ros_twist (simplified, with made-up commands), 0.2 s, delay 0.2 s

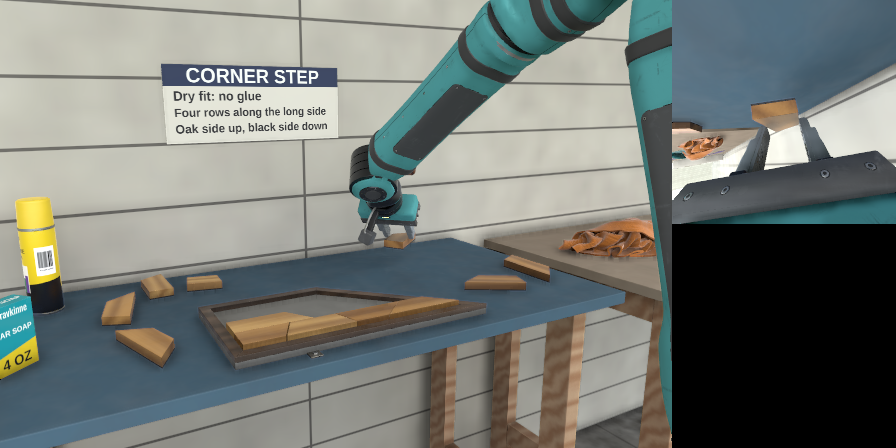R 779 163 75, 68 -37 -64, 48 88 0, 42. Camera -312 429 325, 97 -12 -20, -12 -99 -1

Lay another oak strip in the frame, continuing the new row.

twist: {linear: {x: -0.109, y: 0.073, z: 0.003}, angular: {x: 0.06, y: 0.24, z: 0.78}}
gripper: {position: 0.030}
